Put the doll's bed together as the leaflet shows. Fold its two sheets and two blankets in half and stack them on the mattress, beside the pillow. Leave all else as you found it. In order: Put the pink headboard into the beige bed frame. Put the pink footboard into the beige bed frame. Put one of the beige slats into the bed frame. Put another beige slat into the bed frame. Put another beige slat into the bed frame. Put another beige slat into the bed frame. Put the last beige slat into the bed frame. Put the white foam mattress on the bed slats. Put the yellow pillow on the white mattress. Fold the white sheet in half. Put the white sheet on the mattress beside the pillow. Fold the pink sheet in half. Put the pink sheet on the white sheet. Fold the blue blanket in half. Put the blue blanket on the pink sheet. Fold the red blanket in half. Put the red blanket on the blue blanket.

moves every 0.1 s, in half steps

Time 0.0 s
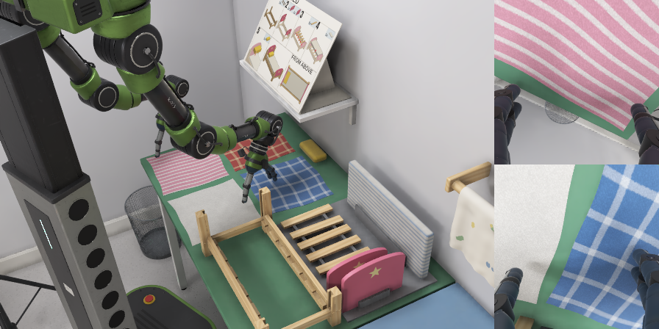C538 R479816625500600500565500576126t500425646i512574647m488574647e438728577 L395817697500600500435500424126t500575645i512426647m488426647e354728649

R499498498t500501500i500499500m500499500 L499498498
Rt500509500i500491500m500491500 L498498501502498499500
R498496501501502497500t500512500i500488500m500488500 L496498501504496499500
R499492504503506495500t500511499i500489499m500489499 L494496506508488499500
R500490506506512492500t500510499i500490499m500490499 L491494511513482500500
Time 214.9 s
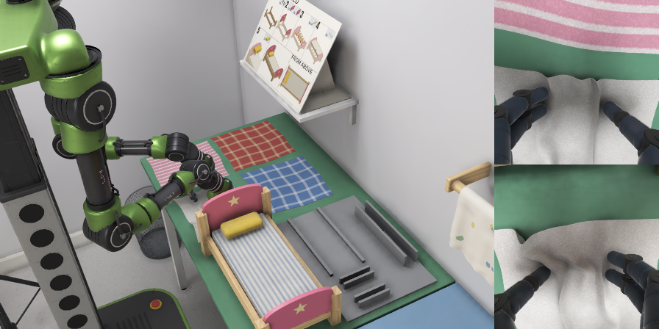C538 R449823596500600499410499457064t500462645i512544647m488542646e383756520 L432823630499600500591500542064t500539645i512458647m488457646e331756626

Rt500524495i500480498m500483498
Rt500522494i500477497m500480497 Lt500495499m500504500
Rt500513497m500484498 Lt500486498i500512499m500512500
R503504501t500504501i500487499m500492500 Lt500477494i500519497m500518498
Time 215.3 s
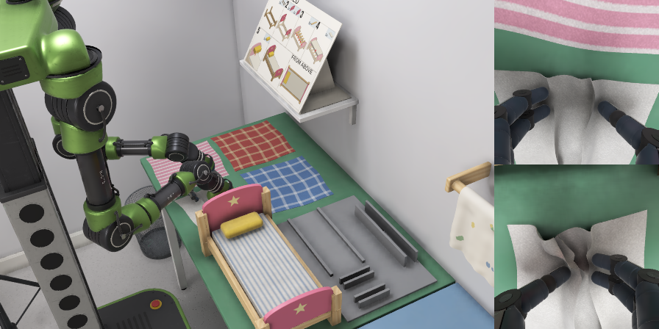C538 R449824595499600499410499457022t500485640i512525644m488524644e383756520 L432823630499600500590501543051t500530644i512461646m488463646e331756627

Rt500499503m500497501 Lt500481495i500520497m500516498
Rt500497503i500498501m500498501 L501504502499500498500t500490498i500513498
Rt500497502i500500501m500498501 Lt500498501i500506500m500506500
Rt500497501i500501501 Lt500502503i500502502m500502501
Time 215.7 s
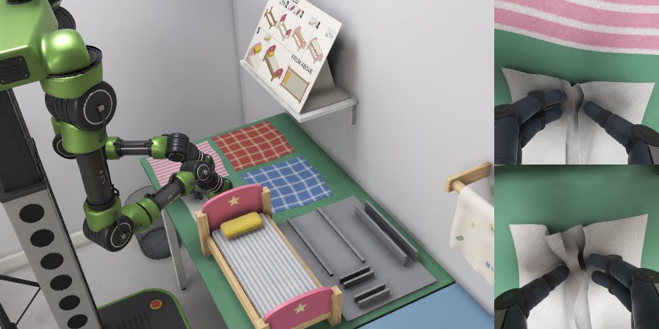C538 R449824596499600499410499457023t500483643i512522645m488525645e383756520 L432824630499600500590501543023t500517642i512476644m488476645e331756626

Rt500497501i500501501m500499501 Lt500503503m500500501
Lt500503502m500499501
Rt500497501i500502501 Li500501501
Rt500498501m500500501 Lt500502501i500500501m500499501
R500500500500500500500 L500500500500500500500
hold
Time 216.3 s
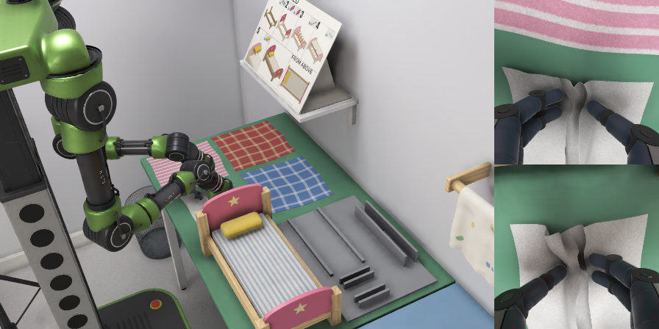C538 R449823596499600500410499457027t500480645i512522646m488525646e383756520 L432823630499600500590501543028t500521645i512476646m488476646e331756626

hold
hold
R500500500 L500500500
Rm500499500
hold
hold
Li500501500
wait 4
Rt500495501i500505501m500503501 Lt500505501i500497501m500496501
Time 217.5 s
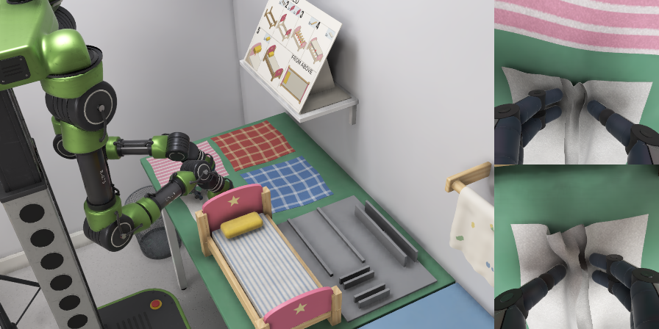C538 R449823596499600500410499457028t500479645i512523646m488525646e383756520 L432823630499600500590501543028t500521645i512475646m488475646e331756626

Rt500477504i500521503m500519503 Lt500522504i500481503m500480503
Rt500463502i500536501m500535501 Lt500536502i500468501m500465501
R497502499t500465500i500537499m500536499 L497500499t500539499i500467499m500464499
Rt500467495i500531496m500531496 Lt500536496i500472497m500469496
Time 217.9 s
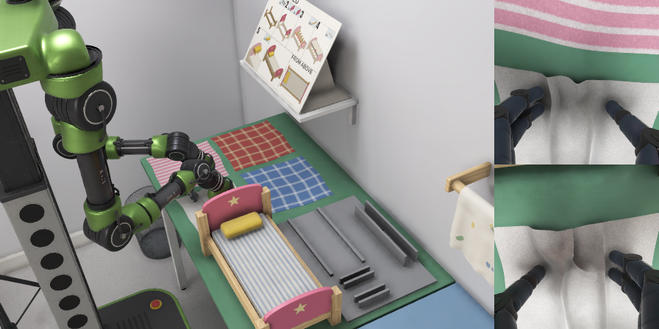C538 R450823596500600500410499457087t500448648i512553649m488551649e383756520 L432823630499600500590501543086t500551648i512448648m488447649e331756626

Rt500479495m500524495 Lt500526494i500486498m500479495
Rt500484496i500504499m500508498 Lt500512496i500495499m500495498
Rt500498500i500498501m500498501 Lt500498500m500503500
Rt500505502m500494502 Lt500493502m500505501
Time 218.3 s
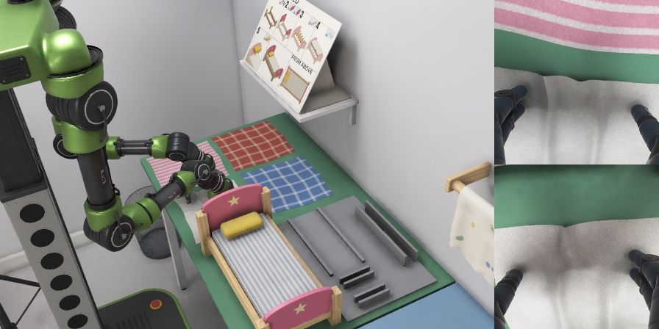C538 R450823596499600499410499457125t500427643i512568646m488570645e383756520 L432823630499600500590501543122t500573643i512435646m488432645e331756626

Rt500507502i500498500m500495501 Lt500493502m500503501
hold
Ri500499500 Lt500498501
hold
Rt500501500
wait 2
L498500501
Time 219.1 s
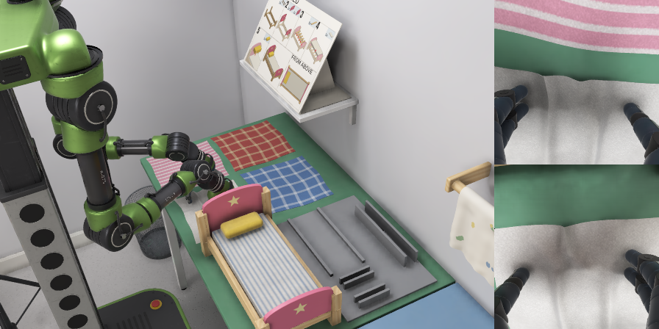C538 R450823596499600500410499457114t500434645i512565647m488565647e383756520 L432823630499600500590501543114t500566646i512435646m488435646e331756626

R497502499 L498502501
R497504499 L498504501
R497504499 L499506498
R497506499 L497506499
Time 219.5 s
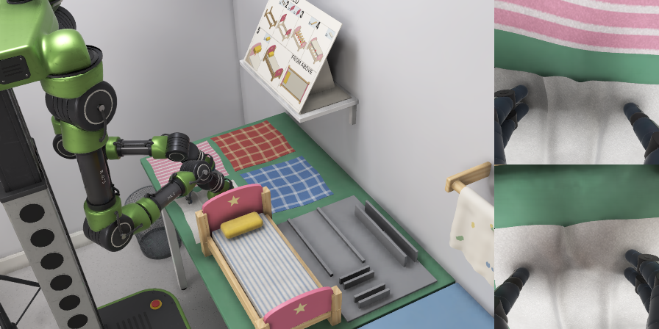C538 R449824596500600500410500457114t500434645i512565647m488565647e383756520 L432824630500600500590500543114t500566646i512435646m488435646e331756626

L497508499
L497506499500500500500
hold
R499504498
L499504498i500500501m500500501
Rm500501500
Rt500500501 Li500501501
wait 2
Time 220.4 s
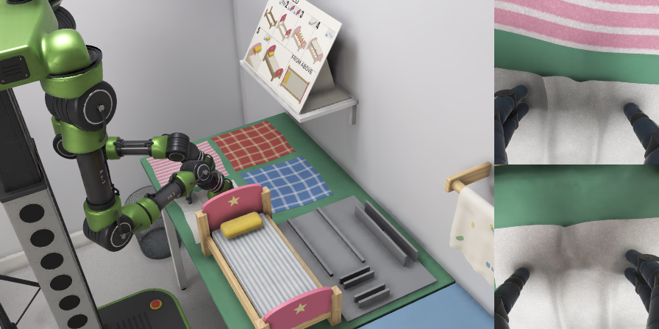C538 R450824596500600500410500457114t500434646i512565647m488565646e383756520 L432824630499600500590500543114t500566646i512435647m488435647e331756626

R497504499500500500500
hold
Li500501500
R500500500500500500500 L500500500m500501500
hold
Rt500500499
Lt500501500
hold
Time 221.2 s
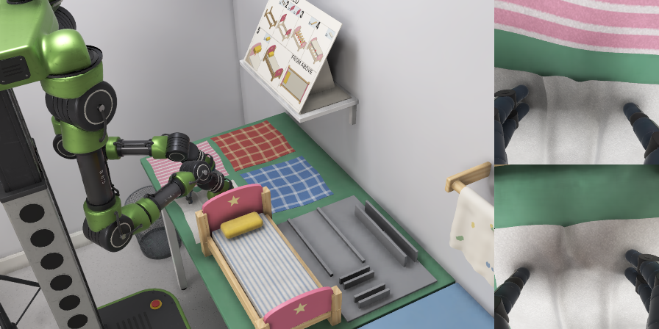C538 R450823596500600500410500457114t500434645i512565647m488565646e383756519 L432824630500600500590500543113t500566646i512435647m488435647e331756626

Rm500499500 Li500500499
Lm500500499
hold
Lt500500499
Rt500495500i500505500m500505500 Lt500506499i500494500m500494500
Rt500492500i500510500m500509500 Lt500510500i500491501m500491501
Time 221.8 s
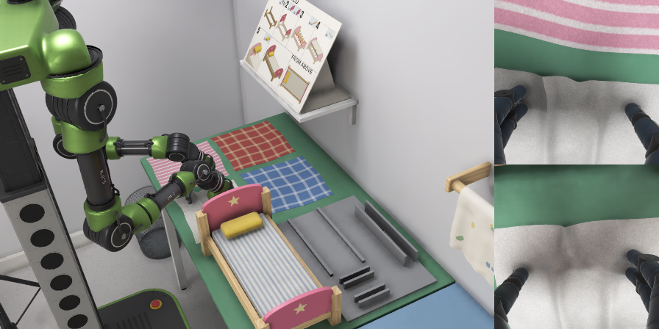C538 R450823596500600500410500457120t500431645i512568647m488568646e383756519 L432824630500600500590500543121t500569645i512432646m488432646e331756626

Rt500492500i500511499m500510500 Lt500510500i500493501m500493501
Ri500508499m500504500 Lt500508498i500496500m500496500
R497498499 Lt500505498i500499500m500499500
Ri500498500 Lt500499500
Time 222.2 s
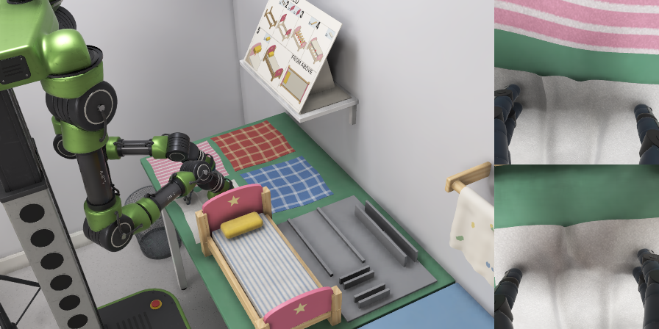C538 R450823596500600500410500457126t500425645i512578646m488575646e383756519 L432824630500600500590500543126t500579644i512426647m488427647e331756626

Ri500496501 L497498499t500497501
hold
Lt500498501m500498499
Lm500499499
Ri500499500 Lm500500499
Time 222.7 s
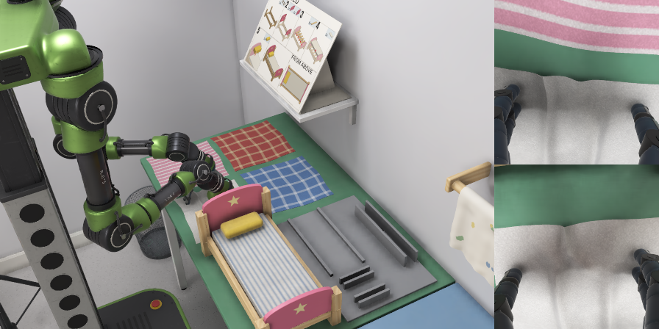C538 R450823596500600500410500457126t500425645i512575646m488574646e383756519 L432823630500600500590500543126t500575645i512426646m488426646e331756626

Lm500501500
hold
R497498499
R495498497t500502500i500498500m500498500 Lt500498500i500502500m500503500
R494494496501502502500t500511500i500490500m500490500 L499496498t500490500i500511500m500511500
R494492496t500513500i500488500m500488500 L499492498t500488500i500512500m500513500
R494488496t500512500i500489500m500489500 L501488497t500489500i500511500m500512500
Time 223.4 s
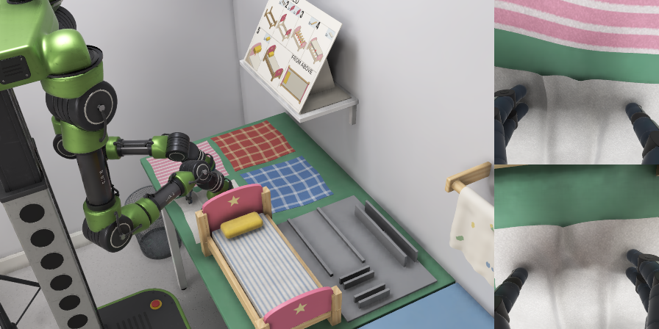C538 R449823595500600500409500458113t500434646i512564647m488565647e382756519 L432823630500600500590500543113t500566646i512435647m488437647e331756626

R492488496t500512500i500489500m500489500 L501486497t500489500i500511500m500512500
Rt500512500i500489500m500489500 Lt500489500i500511500m500512500
R496494499t500512500i500489500m500489500 Lt500489500i500511500m500512500
Rt500512500i500489500m500489500 L500496500t500490500i500511500m500512500
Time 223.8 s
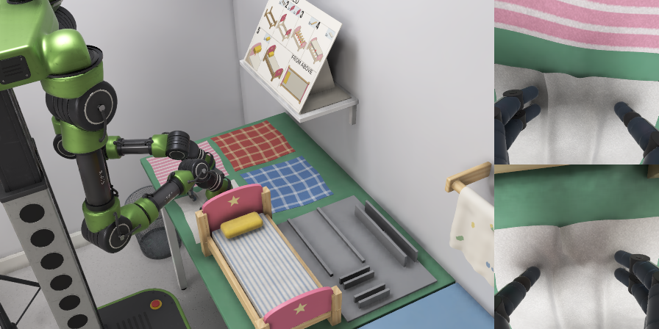C538 R448821595499600500409499458085t500449646i512551647m488552647e382756518 L433821630500600500590500543086t500553646i512449647m488451646e331756627

Rt500511500i500488500m500489500 Lt500489500i500511500m500505500
Rt500503500i500498500m500498500 Lt500490500i500504500m500505500
Rt500501500i500499500m500499500 Lt500496500i500505500m500504500
Rt500502500i500499500m500499500 Li500501500m500501500
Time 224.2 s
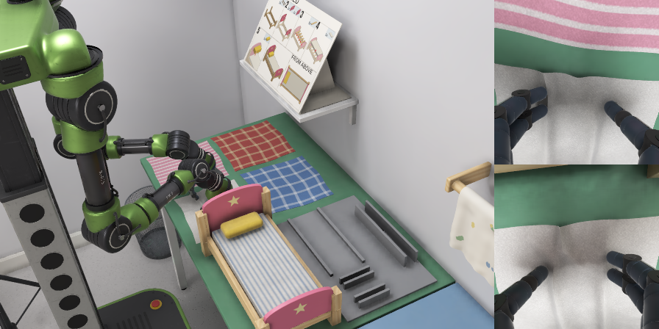C538 R448821595499600500409499458070t500457646i512544647m488544647e382756518 L433821630500600500590500543067t500542646i512457647m488459646e331756626

Rt500511498i500491499m500491499 Lt500494499i500506500m500505500
Rt500503500i500496500m500495500 Lt500499500i500501500m500501500
Rt500505500i500495500m500495500 Lt500494499i500505499m500506500
Rt500496501i500501500m500501500 Lt500501500i500501500m500500501
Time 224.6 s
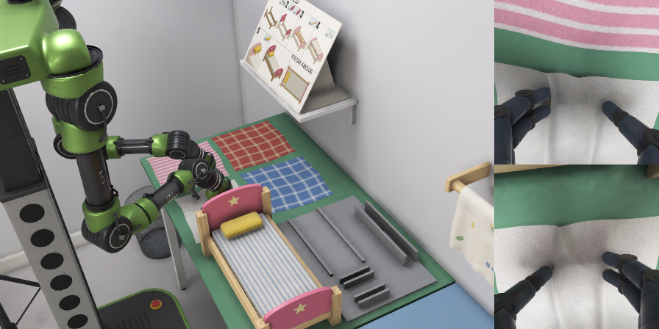C538 R448821595499600500409499458057t500463645i512538647m488538647e382756518 L433821630500600500590500543058t500538645i512462646m488463647e331756626

Rm500501500 Lm500499500
Rt500497500m500501500 Li500499500m500498500
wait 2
L497500499
R499504498 L497504499
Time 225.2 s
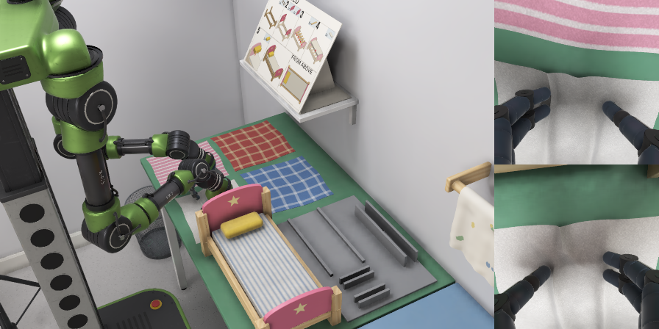C538 R448821595499600500409499458062t500460645i512539646m488539647e382756518 L433821630500600500590500543061t500540646i512461647m488461647e331756626

R500510500 L499510498499502498500
R500512500499500498500 L499512498
R498512501 L500512500
R497512499 L498510501
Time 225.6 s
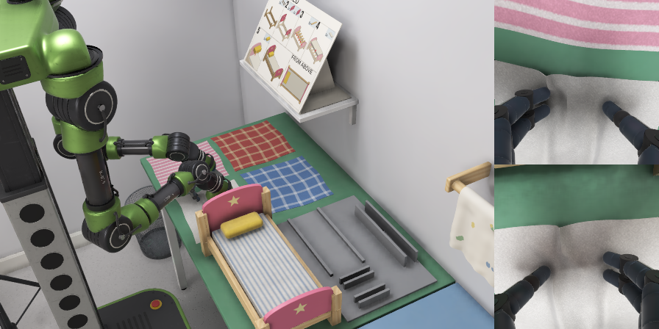C538 R448823595500600500409500458062t500460645i512539646m488539646e382756519 L433823630500600500591500542062t500540646i512461646m488461647e331756626

R497510499 L498510501
R497510499
hold
R499506498 L500506500
Ri500500501
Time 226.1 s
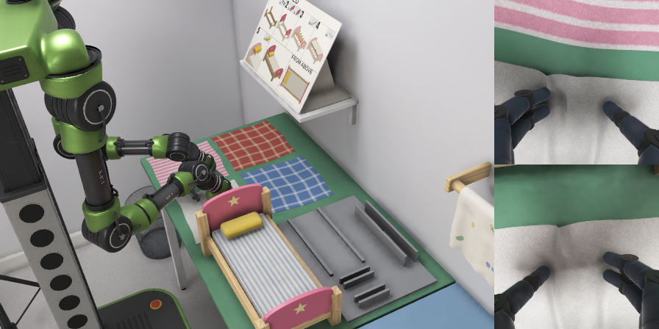C538 R448823595500600500409500458062t500460645i512539646m488539646e382756519 L433823630500600500591500542062t500540645i512461646m488461646e332756626

hold
L498504501i500501501
hold
R497504499 Lt500501500m500501501
Rt500499501m500500501
hold
Rm500501501
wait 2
Rt500505500i500495500m500495500 Lt500495500i500505500m500505500
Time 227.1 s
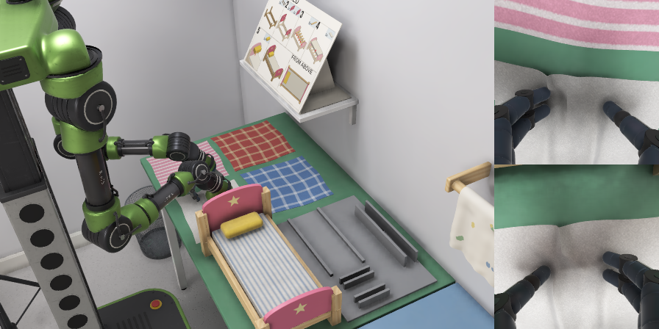C538 R448823595500600500409500458061t500460646i512539647m488539647e382756519 L433823630500600500591500542062t500540645i512461647m488461647e332756626

hold
Lt500495500
R499506498t500505500i500495500m500495500 Lt500495500i500505500m500505500
Rt500505500i500495500m500495500 Lt500495500i500505500m500505500
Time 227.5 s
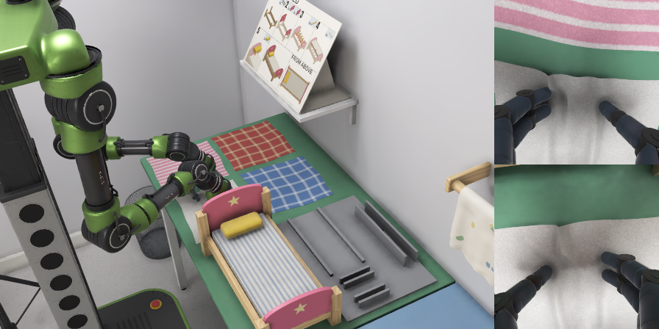C538 R448823595500600500409500458057t500463646i512536647m488537647e382756519 L433823630500600499591500542055t500535646i512462647m488462647e332756626

R499506498498500501500t500506499 Lt500495500
Ri500494499m500495499 Lt500495500i500501500m500505500
Rt500506499 Lt500495500
Rt500505500i500495500m500495500 L500506500t500495500m500505500
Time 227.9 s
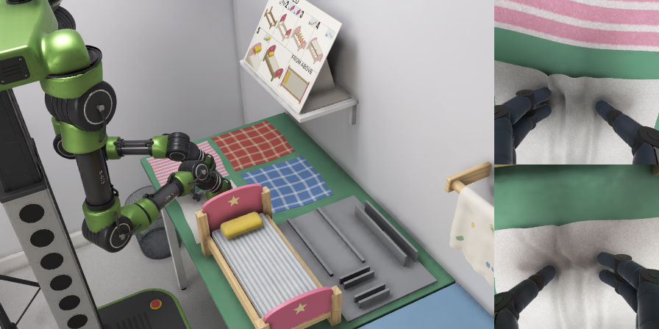C538 R448823595500600500409500458049t500467645i512532646m488534646e382756519 L433823630500600500591500542051t500531646i512462647m488462647e331756626

Rt500505500i500495500m500495500 Lt500495500i500501500m500501500
Rt500505500 Lt500494500
Rt500505500i500495500m500495500 Lt500494500i500501500m500501500
Rt500505500i500495500m500495500 Lt500494500m500501500
Rt500501500i500495500m500495500 Lt500493498i500505499m500506499
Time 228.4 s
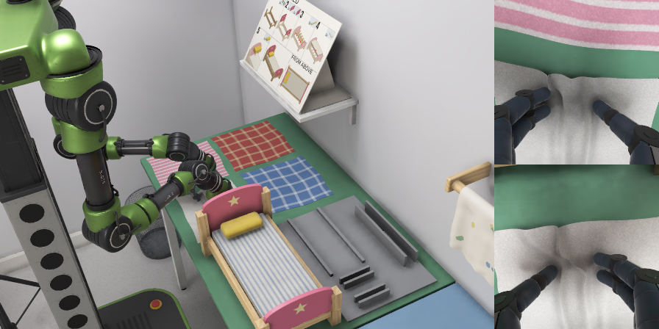C538 R449823595500600500409500458042t500469646i512527647m488531647e382756519 L433823630501600500591499542048t500527646i512461647m488462647e331756626

Ri500495500m500495500 Lt500484494i500513498m500514498
R497506497i500495500m500495500 Lt500477490i500520496m500521496
Ri500495500m500494500 Lt500480492i500519497m500521496
Rt500501500i500495500 Lt500486495i500516497m500516497
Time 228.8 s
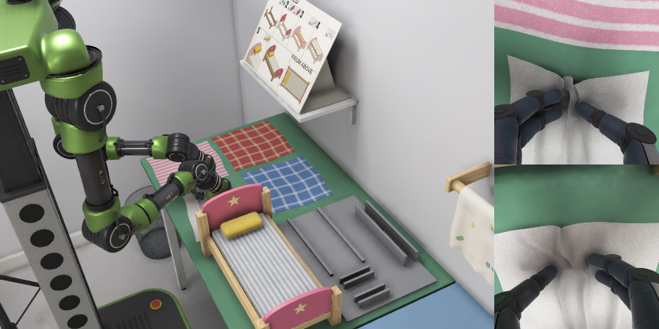C538 R448823595500600500409500458040t500468646i512521647m488529647e382756519 L433824630500600500591500542010t500505638i512477644m488479644e331756626

Ri500495500m500499500 Lt500491498i500512498m500511498
R499506498500500500500i500495500 Lt500493499i500510498m500509498
Ri500495500 Lt500493498i500509498m500509498
Ri500495500 Lt500492498i500510498
